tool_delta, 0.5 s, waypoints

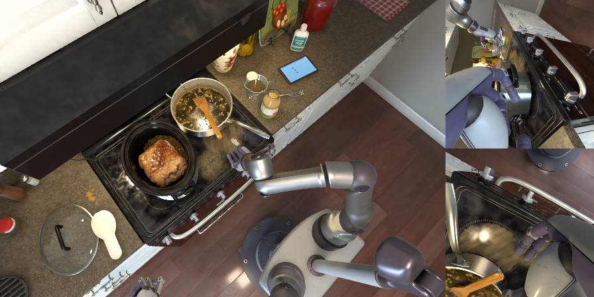R 39 998 391, -50 37 79, 16 93 -34, 56, tips 17 15 136, 26 87 138, 5 88 138, -15 88 134. L -280 967 -115, -47 76 44, -68 0 -73, 25, tips 17 -19 117, 26 -84 117, 6 -37 98, -11 -31 88. Camera 1173, -1 93 36, 100 1 0

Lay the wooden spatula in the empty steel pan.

R513461403501500500499t500500500i500500500m500500500r500500500 L500499500500500500499t500500500i500500500m500501499r500500500
